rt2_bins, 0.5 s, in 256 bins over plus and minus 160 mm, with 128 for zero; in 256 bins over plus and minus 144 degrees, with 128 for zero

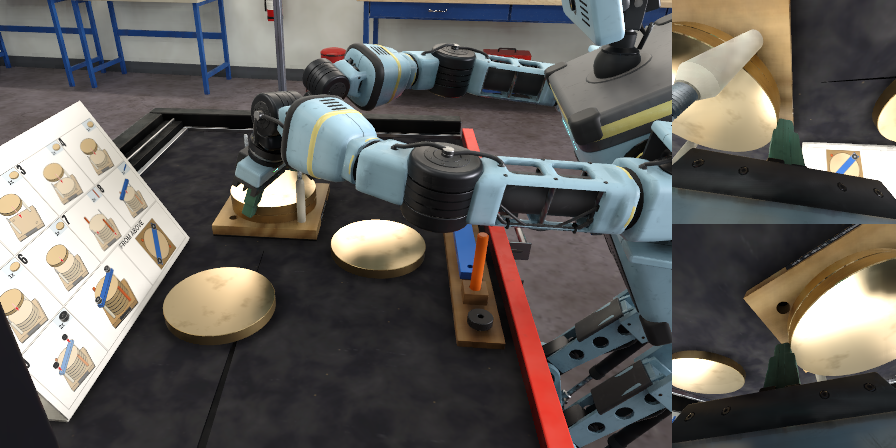R 698 -19 60, 36 -8 -93, 18 98 -2, 0. L 734 166 58, 36 -8 -93, 19 98 -1, 0. Base. Camera 392 983 528, 18 -85 -50, -98 -21 -1

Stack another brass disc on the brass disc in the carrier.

0 130 109 142 126 128 126 255 132 150 142 130 128 130 255 128 128 128
